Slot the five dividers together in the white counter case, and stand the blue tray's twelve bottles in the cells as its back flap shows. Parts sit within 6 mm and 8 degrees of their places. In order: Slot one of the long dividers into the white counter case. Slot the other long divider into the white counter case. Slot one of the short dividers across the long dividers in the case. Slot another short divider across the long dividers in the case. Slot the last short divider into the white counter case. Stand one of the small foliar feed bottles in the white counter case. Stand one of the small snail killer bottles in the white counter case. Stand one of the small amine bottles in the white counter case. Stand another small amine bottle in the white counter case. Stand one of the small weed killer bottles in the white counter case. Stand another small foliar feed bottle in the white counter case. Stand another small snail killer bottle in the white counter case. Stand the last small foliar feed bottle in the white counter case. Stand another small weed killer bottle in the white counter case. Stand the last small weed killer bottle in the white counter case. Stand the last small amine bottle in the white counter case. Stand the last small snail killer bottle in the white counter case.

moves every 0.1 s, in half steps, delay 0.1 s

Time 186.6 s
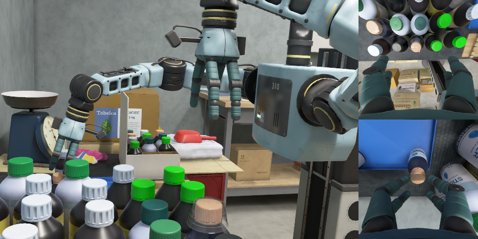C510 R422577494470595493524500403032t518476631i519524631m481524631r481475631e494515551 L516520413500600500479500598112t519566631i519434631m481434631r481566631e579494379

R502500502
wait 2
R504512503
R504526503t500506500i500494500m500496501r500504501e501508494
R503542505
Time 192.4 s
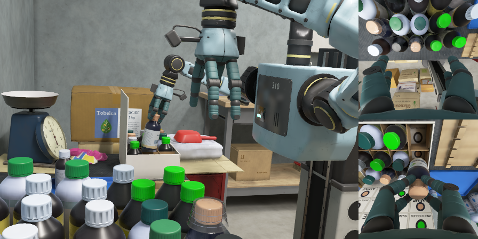C510 R479561602472596492525500403009t520488630i519513630m481513630r481487630e564534625 L516520414500600500479501598112t519566631i519434631m481434631r481566631e578494379

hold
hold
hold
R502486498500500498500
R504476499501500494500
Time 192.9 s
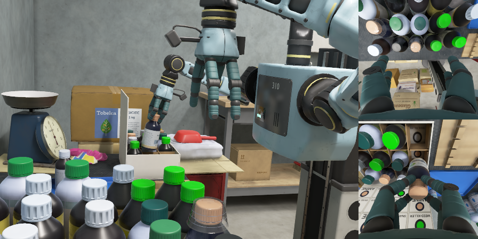C510 R479561601472596492525500403009t520488630i519513630m481513630r481487630e564534625 L516520414500600500479501598112t519566631i519434631m481434631r481566631e578494379

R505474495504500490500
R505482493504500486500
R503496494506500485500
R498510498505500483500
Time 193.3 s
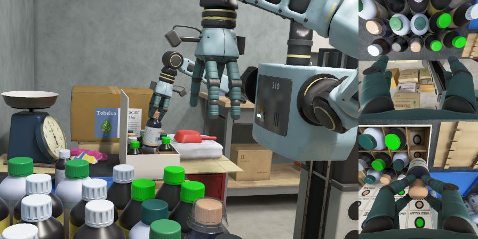C510 R479558601476597494525500403009t520488630i519513630m481513630r481487630e561531625 L516520414500600500479501598112t519566631i519434631m481434631r481566631e578494379

R496516501504500485500
R495516503504500488500
hold
hold
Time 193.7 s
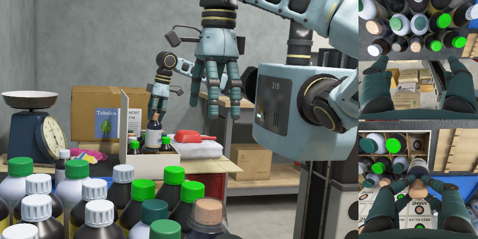C510 R479560601485599496525500403009t520488630i519513630m481513630r481487630e557528626 L516520414500600500479501598112t519566631i519434631m481434631r481566631e578494379

hold
R502498498
hold
hold
hold
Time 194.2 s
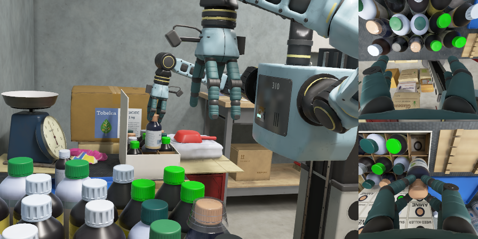C510 R478561601486599497525500403009t520488630i519513630m481513630r481487630e556528626 L516520414500600500479500598112t519566631i519434631m481434631r481566631e578494379

R500508500
R496520499500502498500
R496532497
R498540498
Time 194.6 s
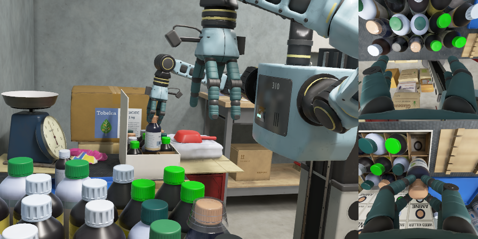C510 R478563601487599497524500403009t520488630i519513630m481513630r481487630e556528626 L516520414500600500479501598112t519566631i519434631m481434631r481566631e578494379

R500554498e506512499
R502568498
R502580498
R504584499
